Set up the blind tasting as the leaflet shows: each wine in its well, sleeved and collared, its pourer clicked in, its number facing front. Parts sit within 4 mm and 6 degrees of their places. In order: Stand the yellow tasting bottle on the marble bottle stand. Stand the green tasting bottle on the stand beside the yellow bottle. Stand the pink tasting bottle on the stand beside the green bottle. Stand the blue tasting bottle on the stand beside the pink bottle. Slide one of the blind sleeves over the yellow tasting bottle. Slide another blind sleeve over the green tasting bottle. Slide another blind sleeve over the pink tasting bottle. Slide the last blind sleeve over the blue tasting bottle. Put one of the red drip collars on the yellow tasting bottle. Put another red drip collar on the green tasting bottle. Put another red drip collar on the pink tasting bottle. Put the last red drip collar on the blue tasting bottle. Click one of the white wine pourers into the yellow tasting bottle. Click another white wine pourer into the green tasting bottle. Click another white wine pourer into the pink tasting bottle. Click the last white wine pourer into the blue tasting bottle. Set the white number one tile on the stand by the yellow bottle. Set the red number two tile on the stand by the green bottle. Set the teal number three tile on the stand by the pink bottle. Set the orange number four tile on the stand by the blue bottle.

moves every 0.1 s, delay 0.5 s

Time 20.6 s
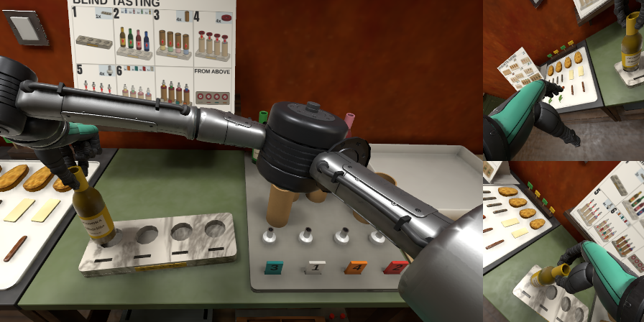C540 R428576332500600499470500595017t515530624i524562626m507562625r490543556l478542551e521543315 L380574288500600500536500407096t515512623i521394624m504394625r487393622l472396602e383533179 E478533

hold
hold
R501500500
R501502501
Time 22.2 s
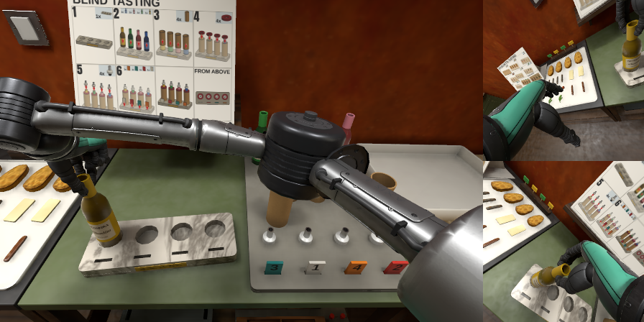C540 R429583334500600499473500596017t515530624i524562626m507562625r490543556l478542551e521546315 L380574288500600500536500407096t515512623i521394624m504394625r487393622l472396602e383533179 E478533

hold
hold
R500501500t501513497i499492498m499494498
Rt500504499i500497499m500498499
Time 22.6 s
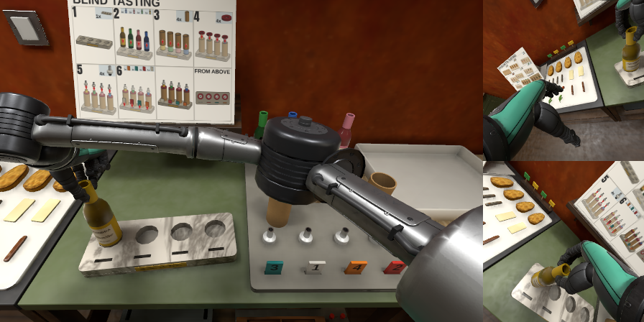C540 R428587334501600500473500596017t515530624i524562626m507562625r490543556l478542551e520548314 L380574288500600500536500407096t515512623i521394624m504394625r487393622l472396602e383533179 E478533

R501500500t500499500i500501500m500501500
R501498500t500499500i500502500m501502500
R500488500t500499500i499502500m500502500e499490501
R502477501t500498500i499502500m500503500
R512468505t500495500i500507500m500506500r500499501l500499501
R524465510t500489500i500512500m500511500r501497503l500500503
R537469515500501500500t501492500m500510500r500498506l500499504
R546478518500502500500r500499504l501498506
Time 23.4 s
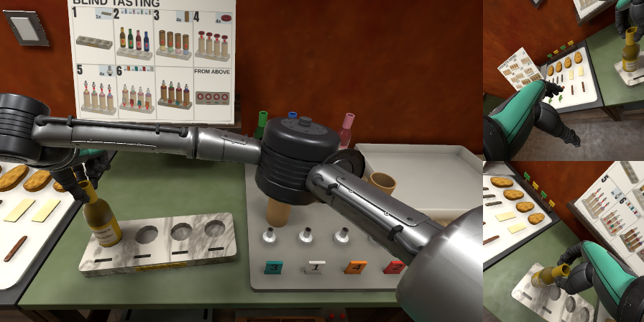C540 R428587334501600500473500596021t515527624i524563626m507563625r490543556l478542551e520548314 L380574288500600500536500407096t515512623i521394624m504394625r487393622l472396602e383533179 E478533

R551487519499502500500r500500503e544499512
R553493519499502499500r500500502l500499502e548499510
R554497520500503499500r500500502l500500502
R554501520500503500500r500500502
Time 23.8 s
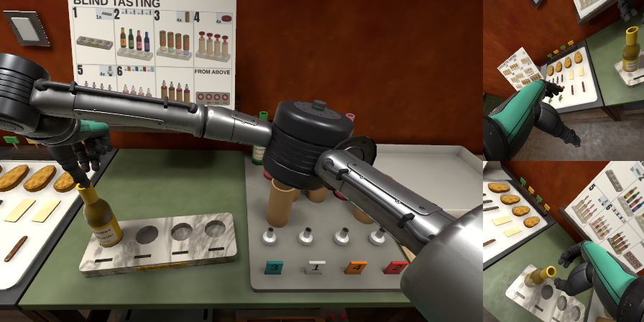C539 R433575336501600500473500596033t514522624i524570626m507570625r490541557l478542552e524542317 L380574288500600500536500407096t515512623i521394624m504394625r487393622l472396602e383533179 E478533

R554501522499503500500r500500502
R553500523499503500500r500500502
R551499526500503500500r500500502l501499501e542499493
R548498530500503500500e539496491
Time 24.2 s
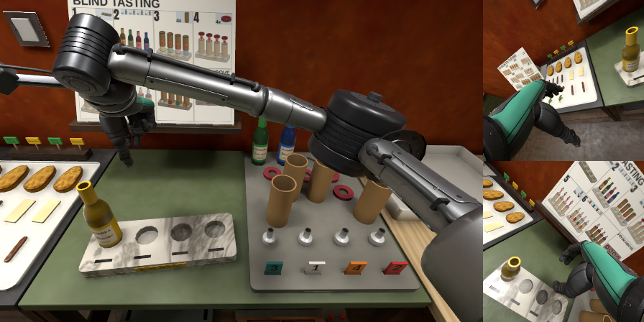C540 R453568344501600500476500597044t515517624i523576626m507576625r490540562l478540557e543541322 L380574288500600500536500407096t515512623i521394624m504394625r487393622l472396602e383533179 E478533

R545497534500503500500
R543497537
R540498541500502500500
R536499544500502500500
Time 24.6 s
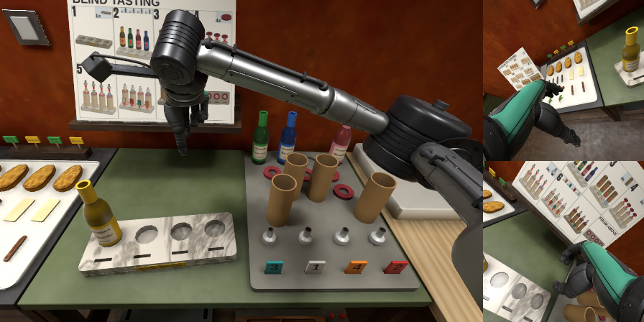C540 R476568353500600500481500598044t515517624i523576626m507576625r490540564l478540559e564544321 L380574287500600500536500407096t515512623i521394624m504394625r487393622l472396602e383533179 E478533

R532502547500502500500
R528505549
R524509550501501500500e494497503
R522512551
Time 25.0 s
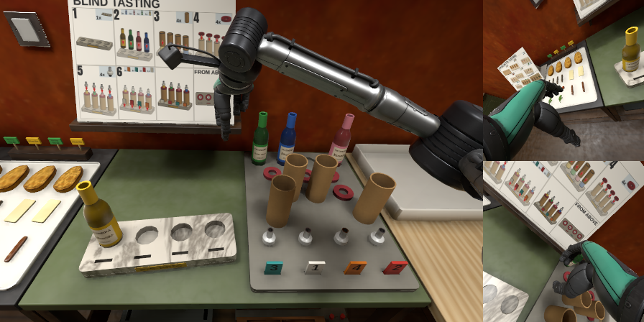C539 R496568368500600500484500599044t515517624i523576626m507576625r490540566l479539560e579543318 L380575288500600500536500407096t515512623i521394624m504394625r487393622l472396602e383533179 E478533

R519513552501501500500
R516515549
R511514538
R507511526
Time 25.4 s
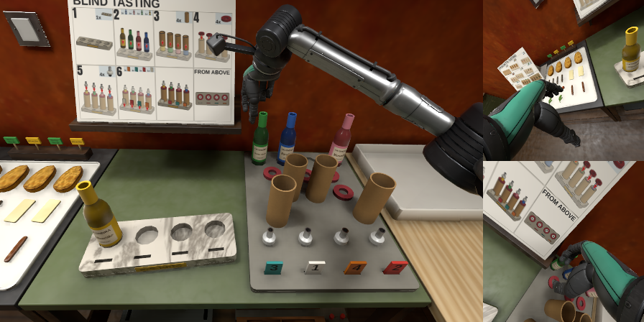C540 R510568388500600499486501599044t515517624i523576626m507576625r490540566l479539560e581543316 L380574288500600500536500407096t515512623i521394624m504394625r487393622l472396602e383533179 E478533

R503506514
R500502506
hold
hold
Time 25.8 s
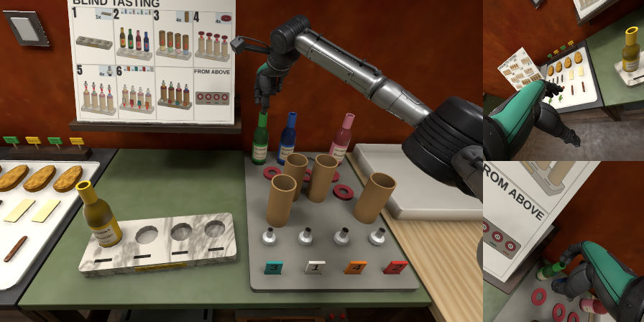C540 R518574409500600498487502599044t515517624i523576626m507576625r490540566l479539560e573543319 L380574288500600500536500407096t515512623i521394624m504394625r487393622l472396602e383533179 E478533

R500500500
hold
hold
hold
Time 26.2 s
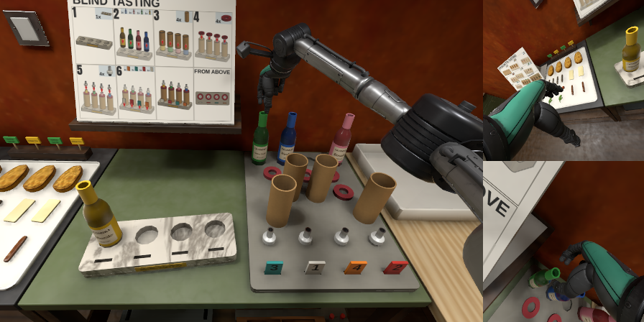C540 R520577416500600499487501599044t515517624i523576626m507576625r490540566l479539560e568543321 L380574288500600500536500407096t515512623i521394624m504394625r487393622l472396602e383533179 E478533

hold
R499500500
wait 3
R500511499
R500522499
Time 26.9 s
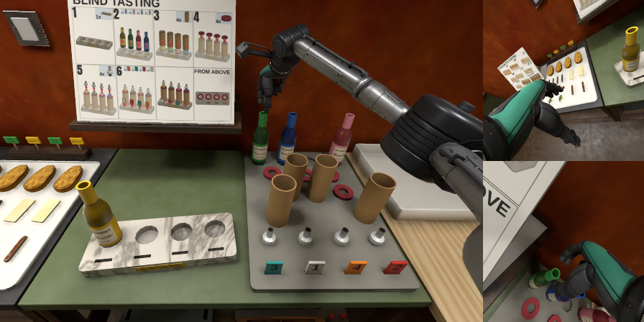C540 R520577417500600499487501599044t515517624i523576626m507576625r490540566l479539560e568543321 L380574288500600500536500407096t515512623i521394624m504394625r487393622l472396602e383533179 E478533

R501526499
R500522500
R500514500
hold
hold
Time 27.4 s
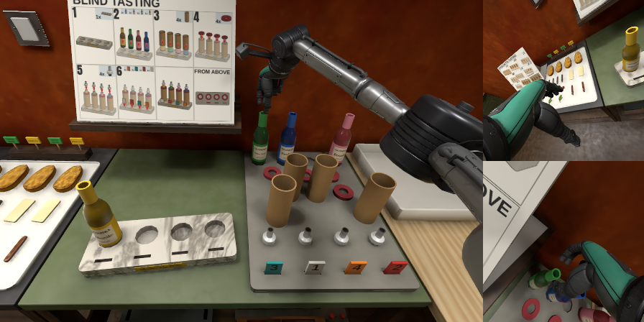C540 R520579417500600499487501599044t515517624i523576626m507576625r490540566l479539560e568543321 L380574288500600500536500407096t515512623i521394624m504394625r487393622l472396602e383533179 E478533

hold
Rt500506500i500494500m500494500
Rt500511500i500488500m500489500
Rt500512500i500487500m500488500
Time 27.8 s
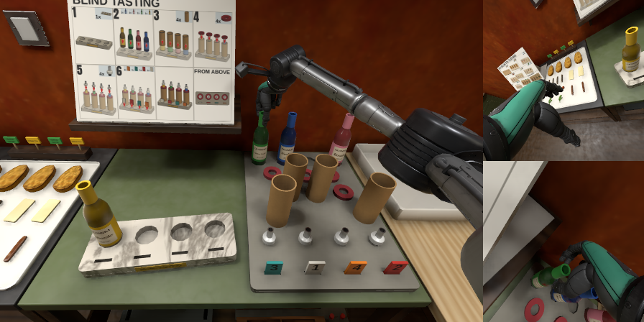C540 R520588416500600499487501599044t515517624i523576626m507576625r490540566l479539560e568547320 L380574288500600500536500407096t515512623i521394624m504394625r487393622l472396602e383533179 E478533

Rt500511500i500487500m500488500
Rt500509500i500494500m500495500
Rt500500499i500498499m500499499
Rt501507497i499496498m499497498r500500499l500500499
Rt501514495i499492497m499493497r500500497l500500497
